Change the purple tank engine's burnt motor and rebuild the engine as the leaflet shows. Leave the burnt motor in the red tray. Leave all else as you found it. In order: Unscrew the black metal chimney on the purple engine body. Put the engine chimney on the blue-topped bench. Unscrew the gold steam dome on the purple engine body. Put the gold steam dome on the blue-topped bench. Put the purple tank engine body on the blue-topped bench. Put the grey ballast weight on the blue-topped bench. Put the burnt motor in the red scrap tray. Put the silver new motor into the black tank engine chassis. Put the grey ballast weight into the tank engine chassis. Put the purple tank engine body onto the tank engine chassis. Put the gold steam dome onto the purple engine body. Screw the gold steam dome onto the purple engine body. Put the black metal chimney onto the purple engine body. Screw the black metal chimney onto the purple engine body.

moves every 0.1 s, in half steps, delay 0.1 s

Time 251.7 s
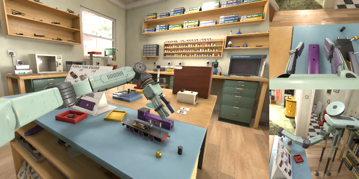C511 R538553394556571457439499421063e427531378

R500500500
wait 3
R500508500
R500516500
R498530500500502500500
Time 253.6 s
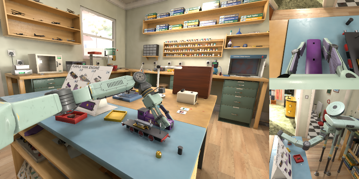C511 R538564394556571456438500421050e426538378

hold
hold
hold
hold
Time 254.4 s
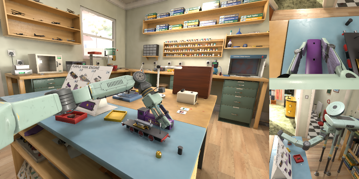C511 R538563394556570456438500421043e426538378

R479448461
R468440443
R459438429
R458444423
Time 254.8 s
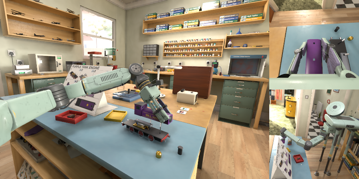C511 R533553385556571457439501421043e419534377

R458448425
R464462434
R470474447
R479492461
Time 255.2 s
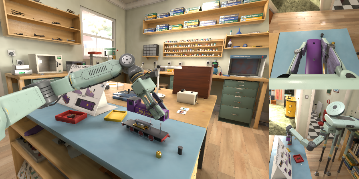C511 R524543369556571457439500421043e407530375

R488502479
R496506491
hold
hold
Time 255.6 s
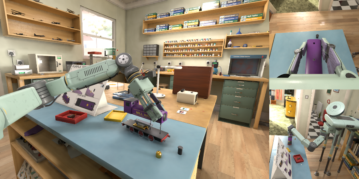C511 R522543366556570456438500421043e405531375

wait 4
R498508500
R498520500
R500532500
R500538500e493514497
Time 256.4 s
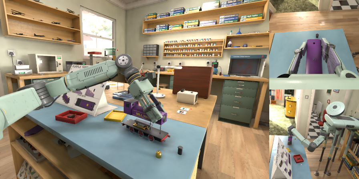C511 R522545366556570456438500421043e405532374

R500532500e493512497
R500522500e500504500
R500512500
hold
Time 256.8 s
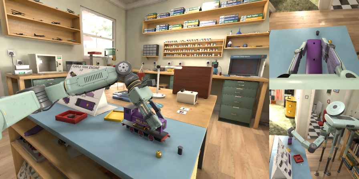C511 R522552366556570456438500422043e404535374

hold
hold
hold
R500504500
R500508500
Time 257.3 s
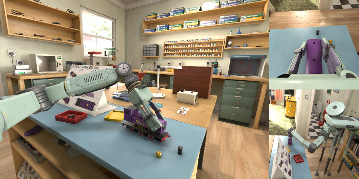C511 R522552366556570456438500421043e403535374

R500510500
R500510500
R500510500
R500510500
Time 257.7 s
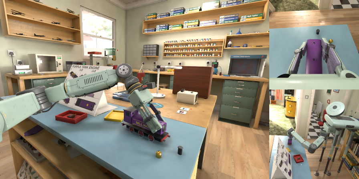C511 R522554366556570456438500421043e403536374

R498508500
R498510500
R500506500500500500500
R500502500
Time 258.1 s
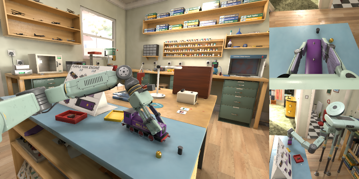C511 R522556366556570456438500422043e403537374

R500500500
hold
hold
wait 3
R500500500500500500520
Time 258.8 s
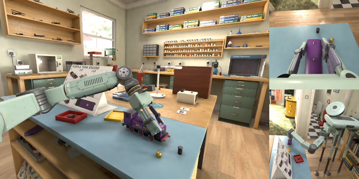C511 R522556366556571456438500422043e403537374

hold
hold
hold
hold
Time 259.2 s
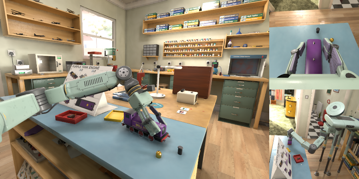C511 R522556366556571456438500422061e403538374

hold
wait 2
R500488500
R500474500
R500454500
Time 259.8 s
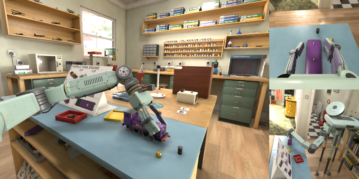C511 R522555366556571456438500422063e403537374

R500446498500500502463
R500452492502496509500
R499470484505492517500
R497484473507488528500
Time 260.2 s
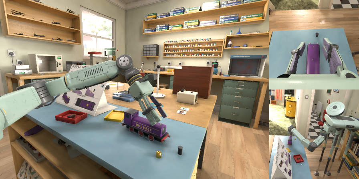C511 R522545365552575459440498420047e405527375

R496494467510484534500
R497500465513480537500
R495504462513478537500
R495510462515476536500
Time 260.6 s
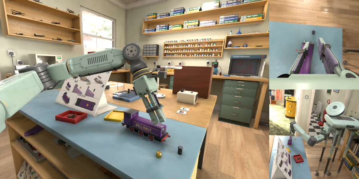C511 R521544358538587470451491413026e409514375

R495514462516478534500
R495518462516476534500e554430486
R495522464516476534500e562460494
R496528467518478532500e567484501
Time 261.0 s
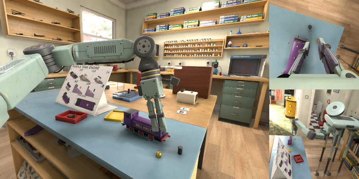C511 R520547351519597485469492405026e418497372

R498536469517480528500e566500505
R499540475514484521500e556514507
R497540483511488514500e541528510
R498534491507492507500e523526509
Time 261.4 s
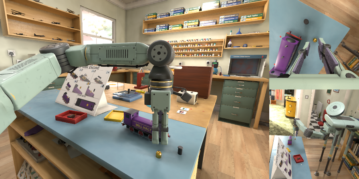C511 R520555345502600498483498402026e431496372

R499524496
R500514498
hold
R500502500
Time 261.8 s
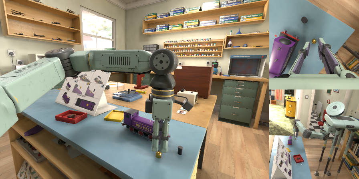C511 R520559344500600500485500401026e434500374

hold
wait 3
R500508500500502500500
R500518500500504502500
R500530500
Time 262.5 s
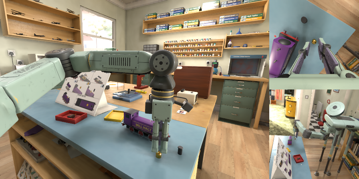C511 R519560344500600500484500401026e434500374

R502534500500502500500
R500528500
R500518500
R500508500
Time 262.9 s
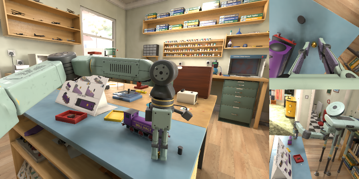C511 R520566344500600500483500401026e435503375

hold
hold
R500500500500500500473
hold
hold
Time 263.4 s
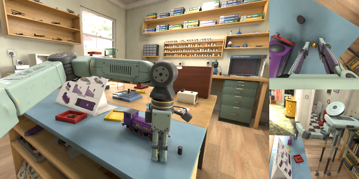C511 R520567344500600500483500401025e435504375

hold
hold
hold
hold
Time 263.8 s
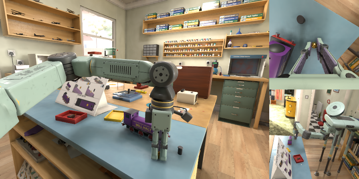C511 R520567344500600500483500401016e435504375

hold
hold
hold
R500488500
R500474502500496500500
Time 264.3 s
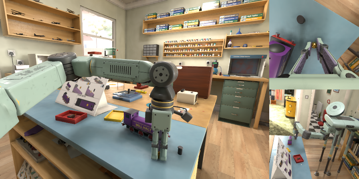C511 R520567344500600500483500401015e435504375

R498456508500484500500
R497448514500466500500
R495448524500444500500
R496452530500428500500e488492498
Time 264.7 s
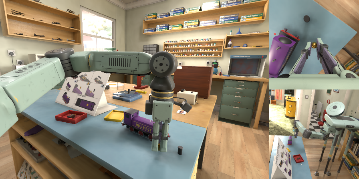C511 R519559345500600500495500400015e433499373

R495462534500418500500e488498500
R495470538500412500500e487484493
R493476537500412500500e489490496
R493480535500412500500e490500500
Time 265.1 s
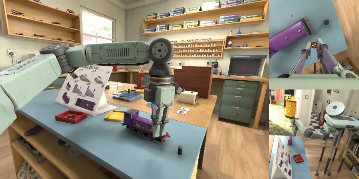C511 R518551352500600500550500413015e430496372

R495484538500410500500e489490496
R495486538500410500500e491492496
R495488538500408500500e492502500
R495490538500408500500e492496498
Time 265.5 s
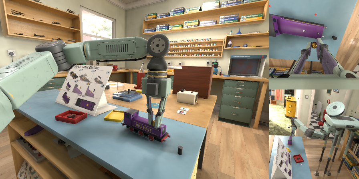C511 R517547360500600500592500460015e428495372

R495492536500412500500e491486494
R494492533500418500500e494502501
R494496529500430500500e495510503
R497500524500444500500e498500500
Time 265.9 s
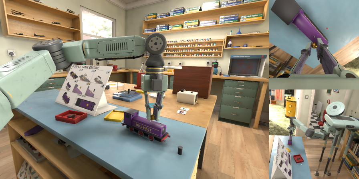C511 R516545367500600500598500522015e426495372

R497498516502462500500e499490496
R498498508502476500500
R499500506500488500500
hold
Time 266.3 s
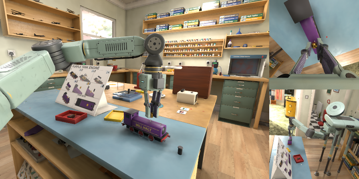C511 R515545371500600500586500551015e425494371

R500500500500498500500
hold
R500500500500500500500
hold
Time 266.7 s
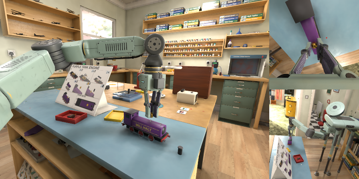C511 R515545371500600500585500552015e425494371

hold
R502502500
R502506500
R502508500
R500508500
R500510500
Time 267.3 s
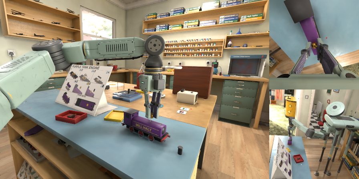C511 R516546372500600500585500552015e425494372

R500510500
R500510500
R500510500
R500510500
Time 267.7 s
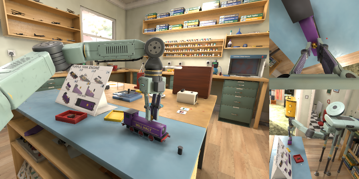C511 R516548372500600500585500552015e425495372

R500512500
R500508500
R500500500
hold
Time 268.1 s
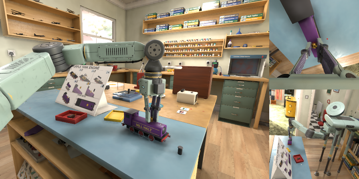C511 R516550372500600500585500552015e425496372

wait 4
R500500500500534500500
R500502500500570500500
R500502500500596500500
R500502500500612500500
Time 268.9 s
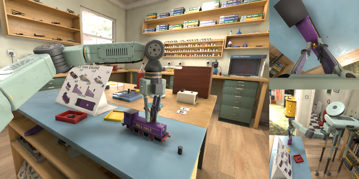C511 R516550372500600500595500531015e425498373

R500502500500622500500
R500502500500624500500
R500500500500624500500
R502500500500622500500e502508502
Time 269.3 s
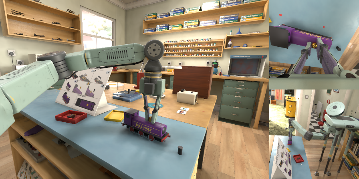C511 R515550372500600500587500450015e426504375

R502500500500624500500
R502500500500622500500e504502501
R502500500500624500500e500494498
R502500500500622500500
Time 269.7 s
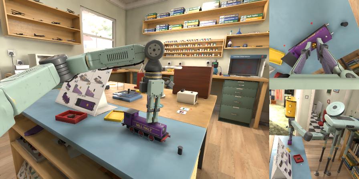C511 R516550372500600500507500400015e427505375

R502500500500624500500e500500500
R502500500500624500500e496496499
R500500498500622500500
R500500498500622500500e500500500
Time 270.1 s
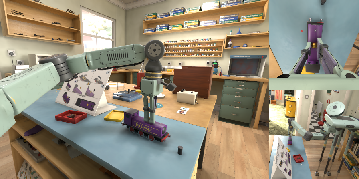C511 R516550372500600500435500424015e427505375

R500500498500624500500e498492498
R500500498500622500500
R500500498500622500500e500500500
R500500500500622500500e498498500
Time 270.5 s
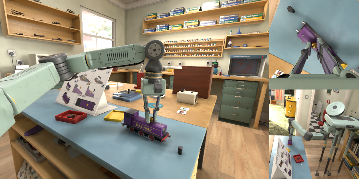C511 R516550372500600500400500501015e427506375

R500500500500622500500
R500500500500614500500e496498499
R500500500500576500500e495482495
R500500500500528500500
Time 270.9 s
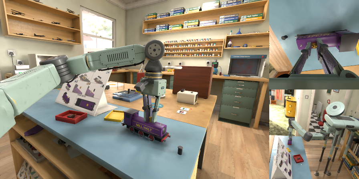C511 R516550372500600500435500576015e427506375

hold
hold
R500500500500500500510
hold
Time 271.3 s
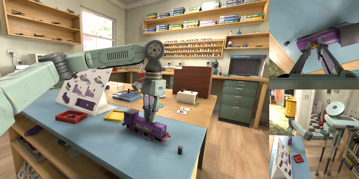C511 R516550372500600500445500584015e427504375

hold
hold
R500500500500492500500
R500500500500452500500
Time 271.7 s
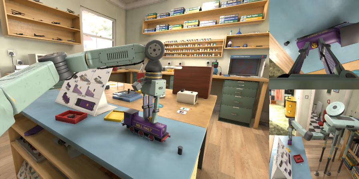C511 R516550372500600500445500584025e427504375

R500500500500406500500
R500500500500382500500
R500498500500376500500
R500500500500372500500
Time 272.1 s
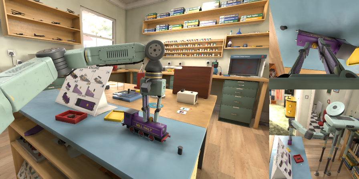C511 R516550371500600500402500522025e426498373

R500500502500376500500e497488495
R500500502500376500500
R500500502500374500500e500504502
R500498500500374500500e498500500
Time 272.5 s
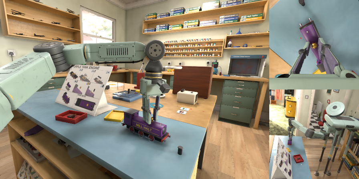C511 R516550372500600500416500446025e426496372

R500500500500378498500e499512504
R500500500500378500500
R500500500500376500500e500502502
R500500500500374500500e500502502
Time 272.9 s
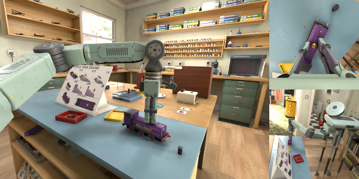C511 R516550372500600500488500401025e426496372

R500500500500376500500e498500500
R498502500500376500500e498500500
R498500500500374500500
R500500498500374500500e500504502
